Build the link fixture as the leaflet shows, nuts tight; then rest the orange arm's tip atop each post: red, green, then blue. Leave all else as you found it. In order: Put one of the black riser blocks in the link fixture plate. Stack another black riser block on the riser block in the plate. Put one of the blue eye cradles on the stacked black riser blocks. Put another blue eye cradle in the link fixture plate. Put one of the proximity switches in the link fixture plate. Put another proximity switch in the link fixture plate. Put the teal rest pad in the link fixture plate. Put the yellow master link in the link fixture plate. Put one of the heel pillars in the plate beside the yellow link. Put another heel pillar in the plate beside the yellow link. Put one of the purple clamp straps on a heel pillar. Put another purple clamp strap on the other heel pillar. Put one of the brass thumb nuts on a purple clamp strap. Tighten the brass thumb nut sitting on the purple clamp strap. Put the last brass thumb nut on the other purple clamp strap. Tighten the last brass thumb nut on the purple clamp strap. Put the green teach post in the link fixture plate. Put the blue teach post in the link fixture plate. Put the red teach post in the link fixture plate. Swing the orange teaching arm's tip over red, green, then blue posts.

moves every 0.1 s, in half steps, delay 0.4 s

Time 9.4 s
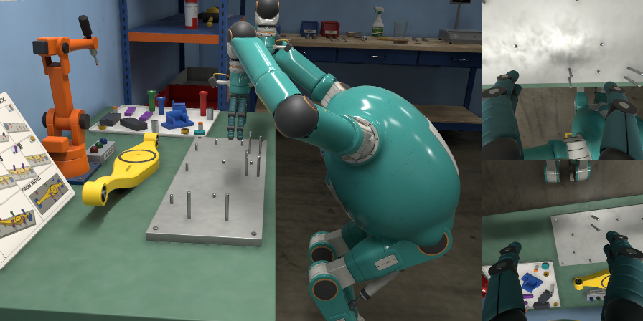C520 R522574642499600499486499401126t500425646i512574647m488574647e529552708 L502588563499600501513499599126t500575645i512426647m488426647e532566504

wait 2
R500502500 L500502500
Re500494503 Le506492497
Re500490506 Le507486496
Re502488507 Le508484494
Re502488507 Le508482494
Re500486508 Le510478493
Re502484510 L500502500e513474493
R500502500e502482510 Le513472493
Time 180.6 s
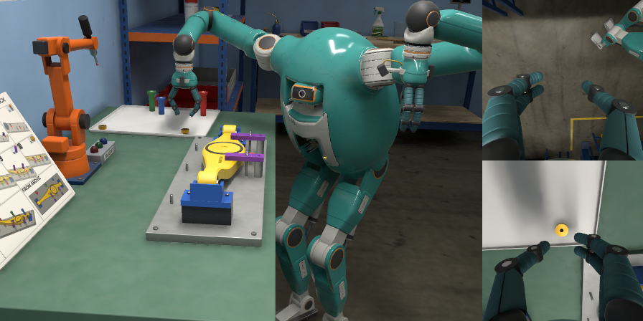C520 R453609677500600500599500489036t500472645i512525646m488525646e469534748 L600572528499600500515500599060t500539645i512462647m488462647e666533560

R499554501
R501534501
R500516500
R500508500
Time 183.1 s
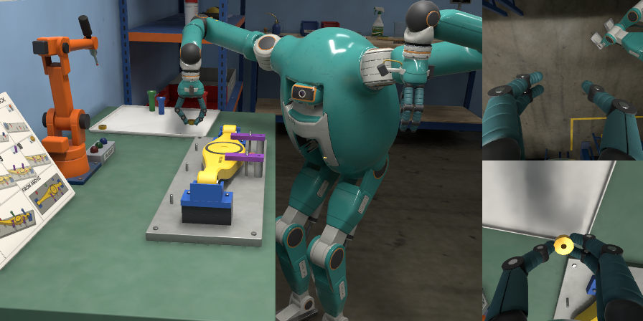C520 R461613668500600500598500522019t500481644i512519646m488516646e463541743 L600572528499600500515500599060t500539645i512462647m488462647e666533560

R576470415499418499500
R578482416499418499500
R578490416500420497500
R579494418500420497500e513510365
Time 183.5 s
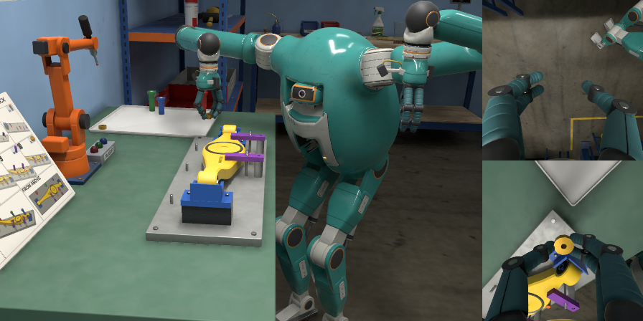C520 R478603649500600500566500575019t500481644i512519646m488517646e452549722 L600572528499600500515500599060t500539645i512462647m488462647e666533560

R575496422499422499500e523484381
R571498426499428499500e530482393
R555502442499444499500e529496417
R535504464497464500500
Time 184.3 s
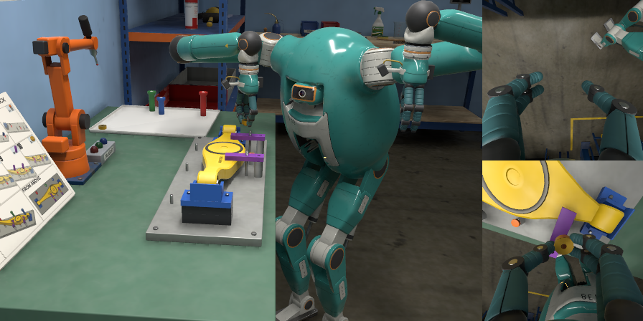C520 R509599616500600501461499592019t500481644i512519646m488517646e454553666 L600572528499600500515500599060t500539645i512462647m488462647e666533560

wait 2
R500502500
R501506501
R504508501503500500500
R504508501m500489496
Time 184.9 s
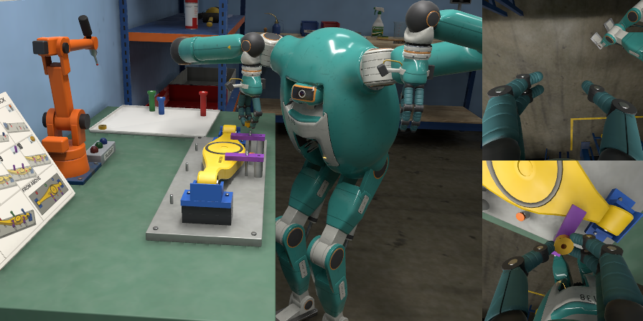C520 R511599614500600500456500590019t500481644i512519646m488517646e455554663 L600572528499600500515500599060t500539645i512462647m488462647e666533560

R503510500503500500500
R501510499
R501510499
R500512500
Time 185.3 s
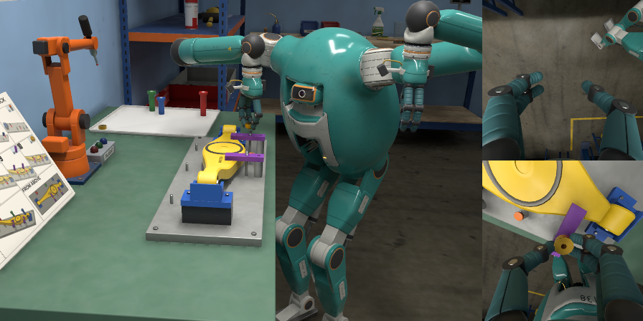C520 R511601615500600501456499590019t500481644i512519646m488517646e455555663 L600572528499600500515500599060t500539645i512462647m488462647e666533560

R500512500
R500510500
R500508500
hold
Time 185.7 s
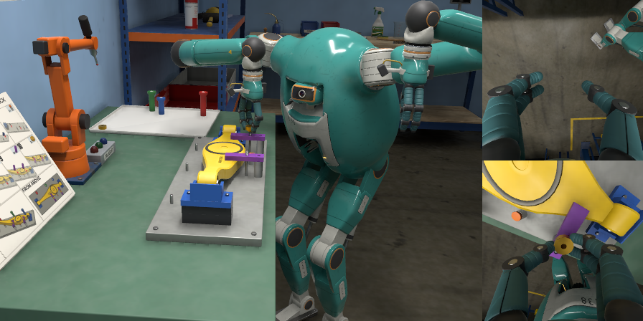C520 R512603615501600502456498590019t500481644i512518646m488516645e456556662 L600572528499600500515500599060t500539645i512462647m488462647e666533560

hold
R497502500499544501500
R499502501496588504500
R499502501497604503500t500513496i500488496
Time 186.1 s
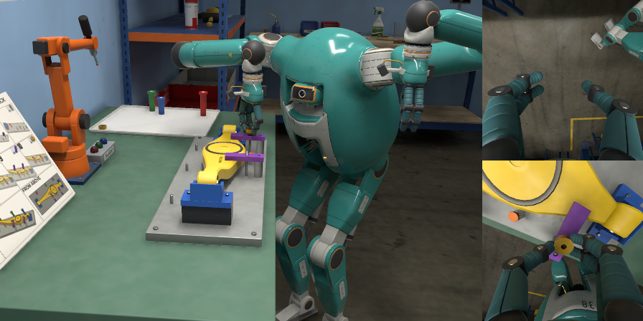C520 R512605615501600502456498590019t500481644i512518646m488516645e455557662 L600572529499600500515500599060t500539645i512462647m488462647e666533560

R499502501499606501500
R499502501500606500500
R500502503500606500500e500490503
R500502503501606501500
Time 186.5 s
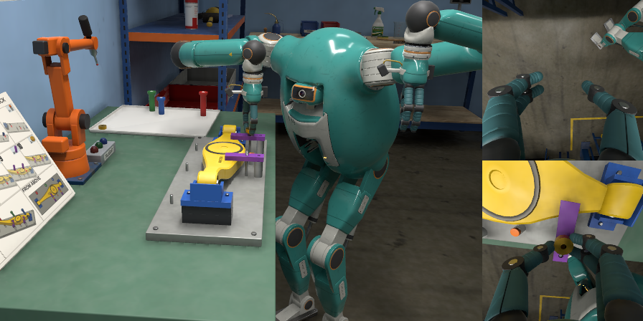C520 R512605615500600500497500600019t500481645i512518646m488516645e455557663 L600572528499600500515500599060t500539645i512462647m488462647e666533560

R500502503501606501500
R500502503500606500500
R501502504500606500500
R503502503501606501500
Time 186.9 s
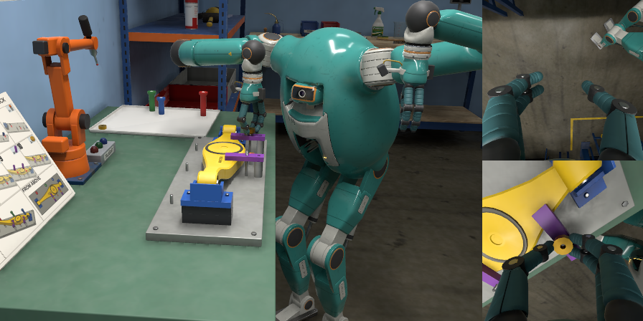C520 R511605615500600500570500572019t500480645i512517646m488515645e455556664 L600572528499600500515500599060t500539645i512462647m488462647e666533560

R503502503501604501500i500490497m500491497e500490500
R503502503500604500500
R504502504500606500500
R504504504500606500500
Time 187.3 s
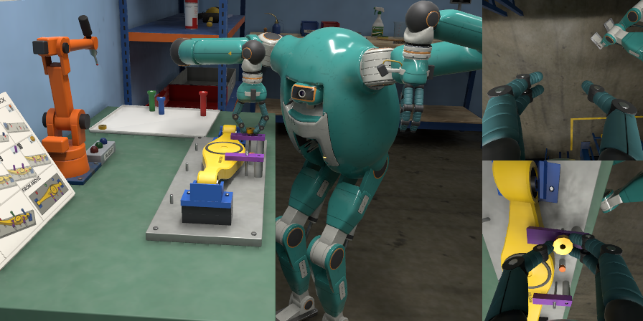C520 R511605615499600500599500489019t500480645i512517646m488515645e455554664 L600572528499600500515500599060t500539645i512462647m488462647e666533560

R506504503500604500500
R506502503500604500500e500492500
R507502501500606500500
R506502500500604500500
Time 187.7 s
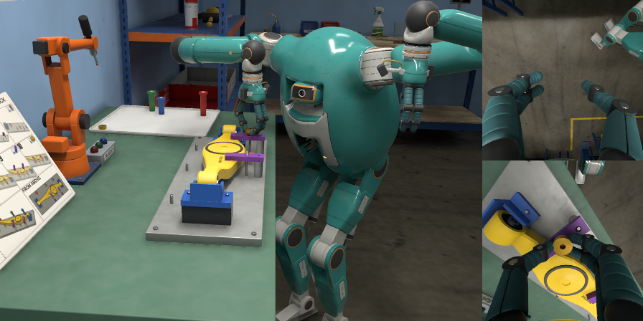C520 R511605615499600500569500428019t500480645i512517646m488515645e455553664 L600572528499600500515500599060t500539645i512462647m488462647e666533560

R506502500500604500500
R506502500500604500500e500492497
R507504498500606500500
R506502497500604500500
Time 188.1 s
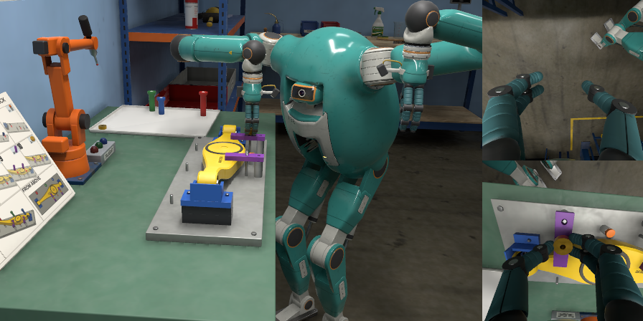C520 R511605615499600500496500400019t500480645i512517646m488516645e455551664 L600572528499600500515500599060t500539645i512462647m488462647e666533560

R506502497499604499500
R504504496497606500500
R503502497499604501500e503486500
R503502497500604500500
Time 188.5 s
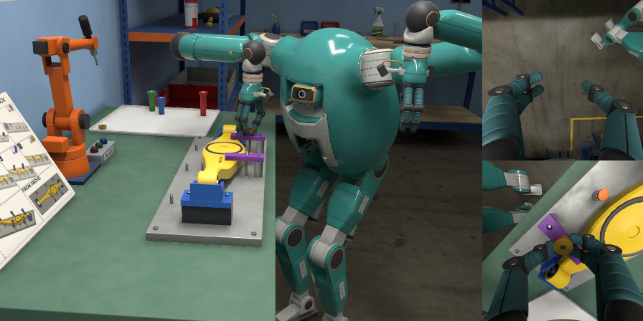C520 R511605615499600501426500432019t500481645i512517646m488516646e455550664 L600572529499600500515500599060t500539645i512462647m488462647e666533560

R501504496500598500500
R500504497500562500500
R500502497500522500500
hold
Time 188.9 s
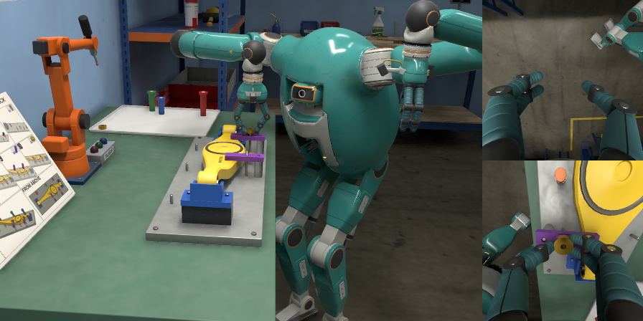C520 R512605615499600500400499505019t500481645i512518646m488516646e455548664 L600572529499600500515500599060t500539645i512462647m488462647e666533560

hold
R500500500
hold
hold
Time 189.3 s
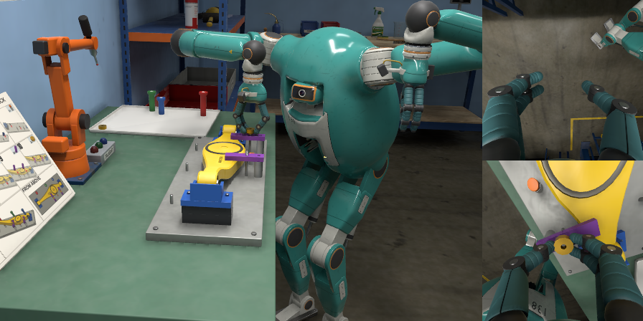C520 R512605615500600500409500542019t500481645i512518646m488516646e455547664 L600572529499600500515500599060t500539645i512462647m488462647e666533560

hold
R500500500
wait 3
R501502499500494500500t500510496i500492497m500493497
R500504497500482500500t500503499i500498499m500498499
R500504497500446500500t500499500i500501500m500501500
R500502497501410499500t500497500i500502500m500502500
R501502499500394497500t500496500i500503500m500503500
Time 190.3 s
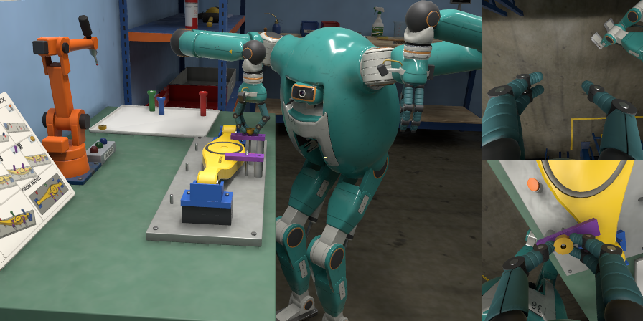C520 R512605615500600500409500541019t500481645i512518646m488516646e455547664 L600572528499600500515500599060t500539645i512462647m488462647e666533560

R501502499500390497500t500495500i500504500m500504500
R501500499499388499500t500494500i500506500m500507500
R501500499499390499500m500508500e500502500
R501500501500390500500i500503500m500505501
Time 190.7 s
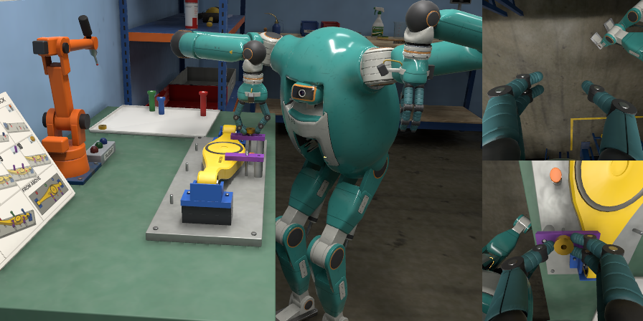C520 R512605615500600501400500494024t500479645i512520646m488519646e455548664 L600572529499600500515500599060t500539645i512462647m488462647e666533560

R499500501501390499500m500502501
R500500500501390499500
R500500500499392499500m500499500
R499500501499390499500
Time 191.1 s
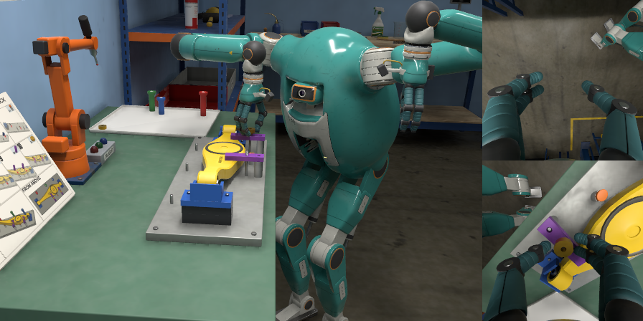C520 R512605615500600500438500421036t500473645i512526646m488526646e455550664 L600572528499600500515500599060t500539645i512462647m488462647e666533560

R499500501500390500500
R500500500501392499500e501500499
R500500500501392499500
R499498499500390500500
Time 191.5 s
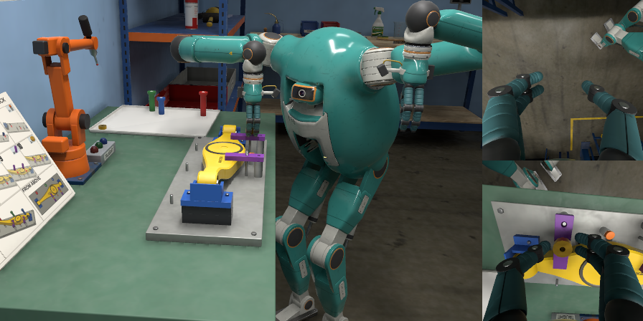C520 R512605615500600500517500401037t500472645i512526646m488527647e455552664 L600572528499600500515500599060t500539645i512462647m488462647e666533560

R500500500500390500500
R499500499499392499500
R499500499500392497500
R500500500501390499500
